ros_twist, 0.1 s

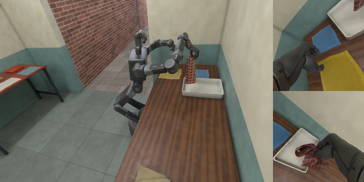R 547 -110 367, 0 0 -100, 98 -20 0, 0, tips 18 35 126, 22 51 126, 2 47 125, -12 44 120, -27 49 109. L 439 230 203, -8 4 -100, -99 9 8, 43, tips 15 -18 124, 21 -76 126, 4 -76 126, -13 -76 122, -28 -78 109. Base. Camera 246 -1442 986, -17 80 -58, 98 12 -13

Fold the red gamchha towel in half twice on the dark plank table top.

right_twist: {linear: {x: 0.006, y: 0.046, z: -0.062}, angular: {x: 0.00, y: 0.00, z: 0.00}}
right_gripper: {position: 0.000}
right_thumb: {thumb_x: 0.000, thumb_y: 0.000, thumb_z: 0.000}
right_index: {index_x: 0.000, index_y: 0.000, index_z: 0.000}
right_middle: {middle_x: 0.000, middle_y: 0.000, middle_z: 0.000}
right_ring: {ring_x: 0.000, ring_y: 0.000, ring_z: 0.000}
right_little: {little_x: 0.000, little_y: 0.000, little_z: 0.000}
left_twist: {linear: {x: 0.000, y: 0.000, z: 0.000}, angular: {x: 0.00, y: 0.00, z: 0.00}}
left_gripper: {position: 0.043}
left_thumb: {thumb_x: 0.000, thumb_y: 0.000, thumb_z: 0.000}
left_index: {index_x: 0.000, index_y: 0.000, index_z: 0.000}
left_middle: {middle_x: 0.000, middle_y: 0.000, middle_z: 0.000}
left_ring: {ring_x: 0.000, ring_y: 0.000, ring_z: 0.000}
left_little: {little_x: 0.000, little_y: 0.000, little_z: 0.000}
cmd_vel: {linear: {x: 0.000, y: 0.000}, angular: {z: 0.00}}
